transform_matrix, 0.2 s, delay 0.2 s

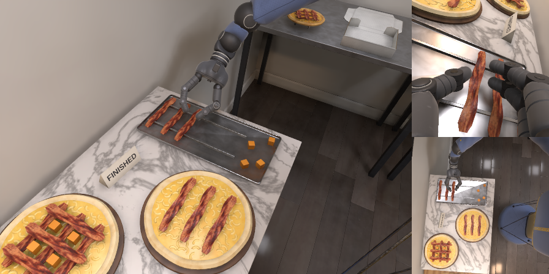R 790 -158 70, -5 81 -59, 92 26 29, 26, tips 0 -25 177, 15 23 178, -15 24 178. Base. Camera 381 441 702, 35 -60 -72, -82 -56 6
matrix: -0.392 0.919 -0.047 0.790 0.524 0.265 0.809 -0.158 0.756 0.293 -0.585 0.070; gripper: 0.026; thumb: 0.000 -0.025 0.177; index: 0.015 0.023 0.178; middle: -0.015 0.024 0.178
base: 0.000 0.000 0.000

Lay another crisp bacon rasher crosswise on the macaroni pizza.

matrix: -0.392 0.919 -0.046 0.791 0.525 0.264 0.809 -0.148 0.756 0.293 -0.586 0.040; gripper: 0.027
